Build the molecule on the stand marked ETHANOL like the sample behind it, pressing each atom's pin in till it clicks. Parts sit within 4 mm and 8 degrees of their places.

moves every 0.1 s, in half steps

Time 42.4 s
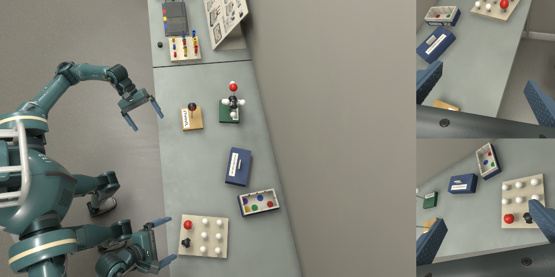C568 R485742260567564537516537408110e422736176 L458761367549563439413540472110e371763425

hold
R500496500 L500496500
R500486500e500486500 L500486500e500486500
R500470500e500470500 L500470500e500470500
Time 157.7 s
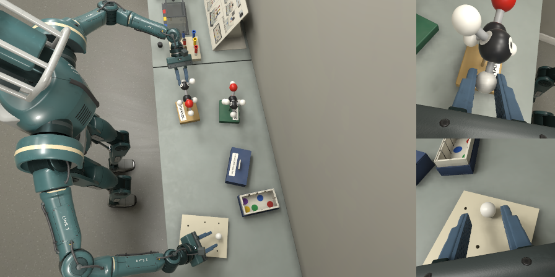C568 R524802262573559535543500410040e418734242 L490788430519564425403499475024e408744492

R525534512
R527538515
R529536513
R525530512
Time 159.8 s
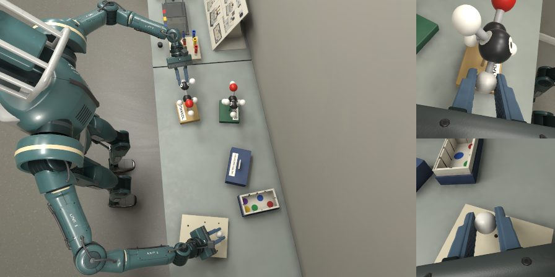C568 R532802268573558536544500410025e424737245 L490788430519564425403499475024e408744492

R478432577504480491500
R470440601506474489500
R464446614508472486500
R460448623507470484500
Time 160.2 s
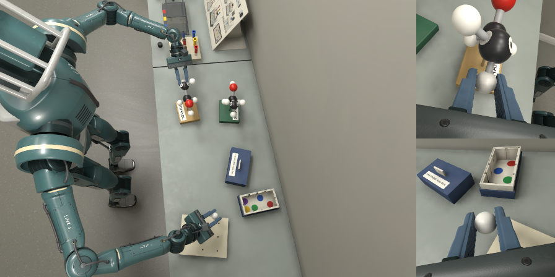C568 R526789287570551550558499419025e421732242 L490788430519564425403499475024e408744492

R458448624509470482500
R455448622509472480500
R453448622509472480500e500508502
R453450622508474478500
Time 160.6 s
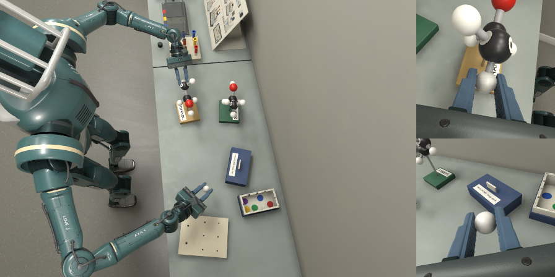C568 R517778312564539566573494432025e419733242 L490788430519564425403499475024e408744492

R451452623508476476500
R447458624505478475500
R447460624505478473500
R448468625505480471500
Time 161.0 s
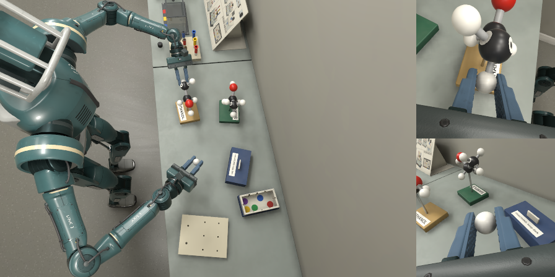C568 R506769338558525578581483444025e422738245 L490788430519564425403499475024e408744492

R449476623503484471500
R449484623500486469500
R449496623498488468500
R449510623496490468500
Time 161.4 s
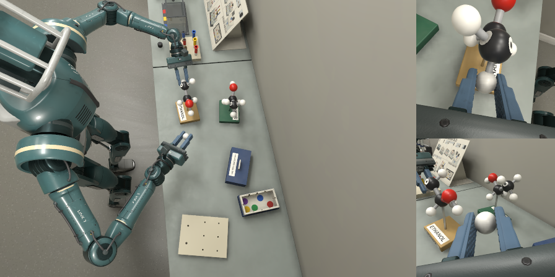C568 R496766363554511583581465453025e432744252 L490788430519564425403499475024e408744492

R451520621494492467500
R453530620490496467500
R455540618488498468500
R459544609488500470500
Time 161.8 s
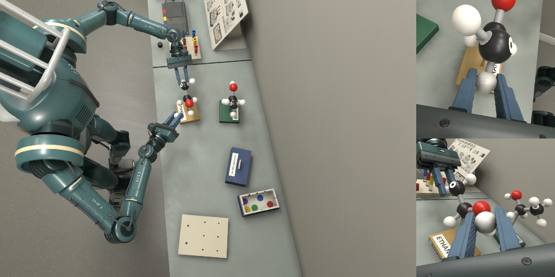C568 R486772388553504585571444458025e443755270 L490788430519564425403499475024e408744492

R464544594489500472500
R471536574490500477500
R481524550493500485500
R489514526497500492500
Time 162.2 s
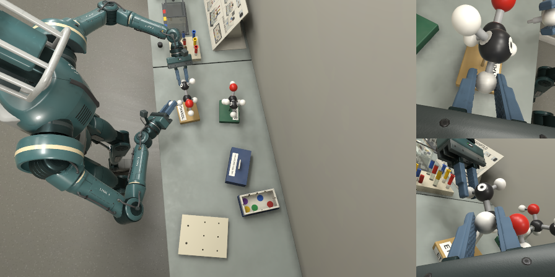C568 R480779404553500585561430462025e445764285 L490788430519564425403499475024e408744492

R496506509498500498500
hold
hold
hold
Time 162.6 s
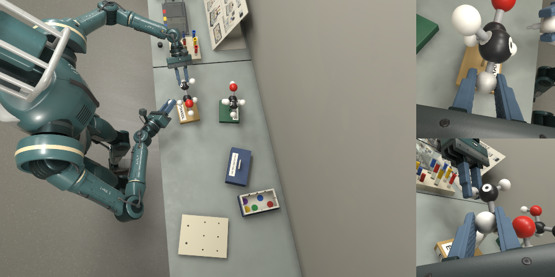C568 R479780406554501584560429463025e445764286 L490788430519564425403499475024e408744492

R501492514500500500490
R501482528500500500490
R500470547500500500490
R502464555
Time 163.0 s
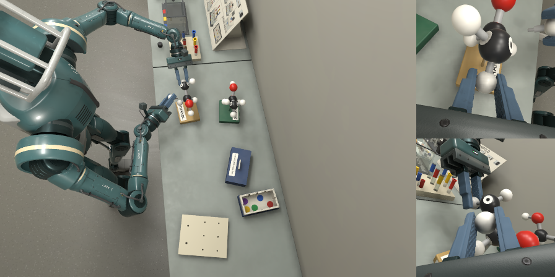C568 R480775412554501584560429463024e448764290 L490788430519564425403499475024e408744492

R503464558
R506470554
R509484539
R511494524502500500500
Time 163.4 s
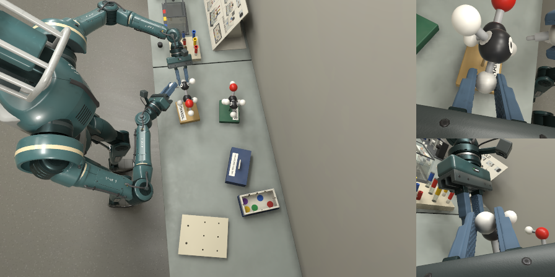C568 R481771422554501584560429463024e453762300 L490788430519564425403499475024e408744492

R511502514
R510502510
R510504510
R510504512
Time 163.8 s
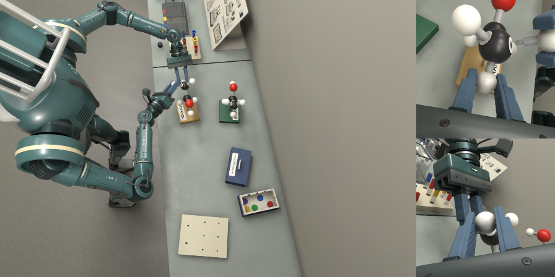C568 R483771424554500584560430462024e453763303 L490788430519564425403499475024e408744492

R510506508
R511506504
R506506501
hold
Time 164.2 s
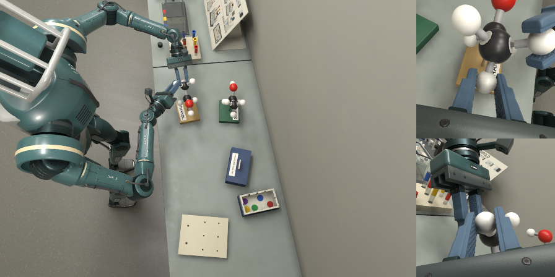C568 R485772425553500585560429462024e453763304 L490788430519564425403499475024e408744492

hold
hold
R506504501 L496504499
R513510504 L491506496
R517512505 L486508492
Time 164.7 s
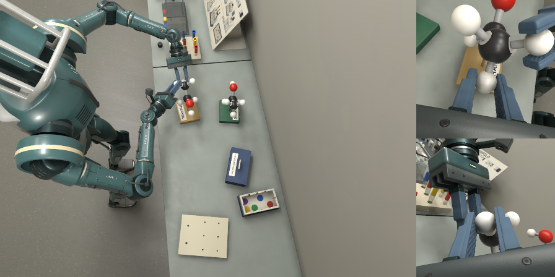C568 R485772426553499585560429462024e453763305 L490788431520564426404499473024e408744492

R523516504 L481512487
R525520504 L477512484
R529522505 L474514480
R529522505
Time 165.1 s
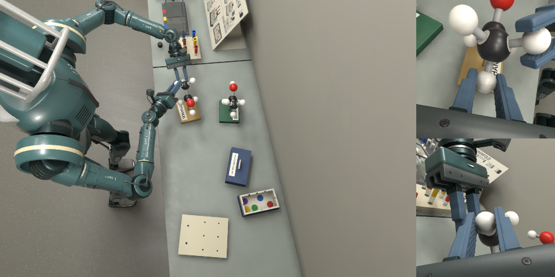C568 R486773426552498586560429462024e452764305 L490789431523564427404501471024e407744492

hold
hold
R523518502 L481510483
R516512501 L485508486
R506508501 L490504490
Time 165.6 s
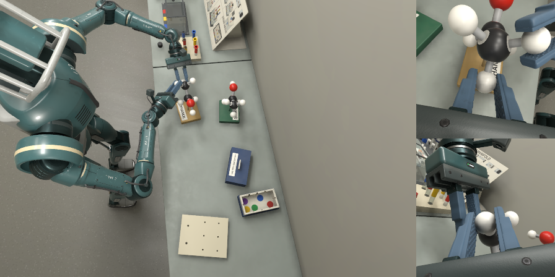C568 R486773426552498585560430462024e452764305 L490789431522564427404501472024e407744492

R500502498 L497502494
R496498499 L499500496
R492496499
hold
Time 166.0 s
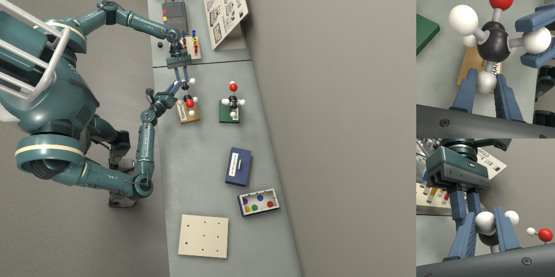C568 R486773425554500584560430461024e452764305 L490788430520564426403501475024e408744492

hold
L502500500
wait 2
R498498500 L502498500
R500500502 L502496500
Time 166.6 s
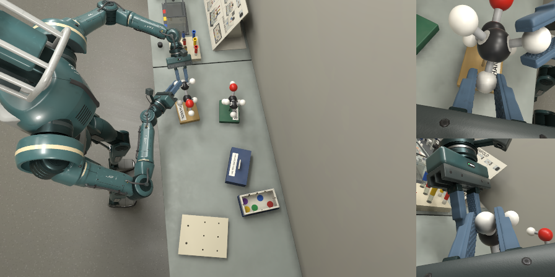C568 R486773425554500584560430461024e452764305 L490788430519564426403500475024e408744492

R503498504 L502494502
R505498507 L505494503
R510498510 L510494508
R515500514 L514494512
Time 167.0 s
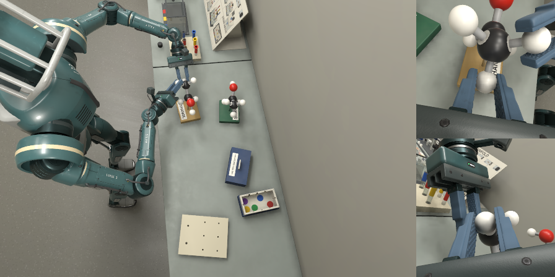C568 R487772427554500584561431461024e453763306 L492788432519565426403500475024e409744492

R520500519 L519494515
R522500522 L524496518
R525500524 L526496520
R525500524 L526494520
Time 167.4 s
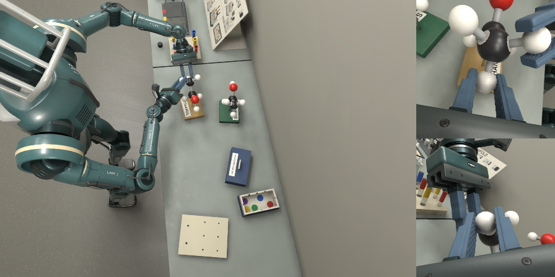C568 R492772431554500584560430461024e454763310 L497788436519565426403500475024e412744490

R524500522 L524494520
R522500522 L524494518
R520500519 L521496516
R517502515 L516496511
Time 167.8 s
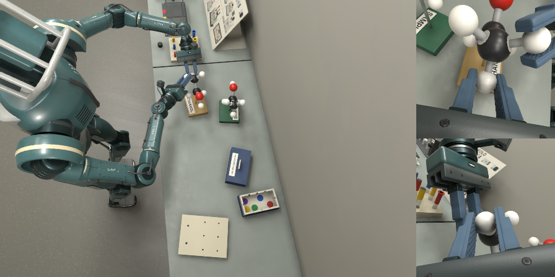C568 R497772435554500584560430461024e454762315 L501788440519565426403500475024e416744488

R512502512 L512498508
R505502507 L507498505
R503502504 L504498501
hold
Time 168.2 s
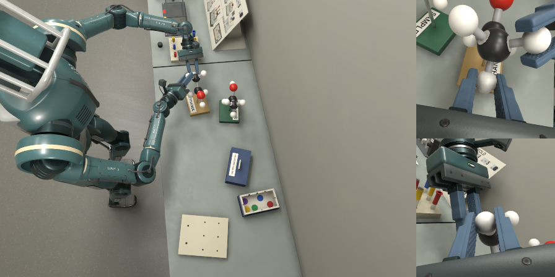C568 R498772436554500584560430461024e454762317 L503788441519564426403500475024e418745487

hold
hold
R498502500
R498502498498498498516
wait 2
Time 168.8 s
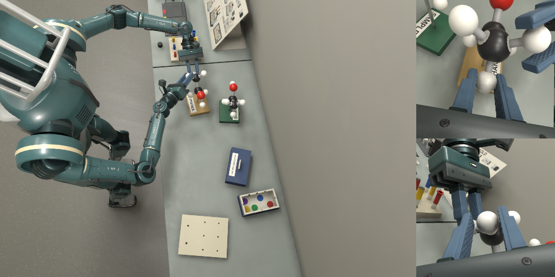C568 R498773436554500584560430462038e454762317 L503788441519564426403500476024e418744487

hold
hold
hold
R497498492
R491498483
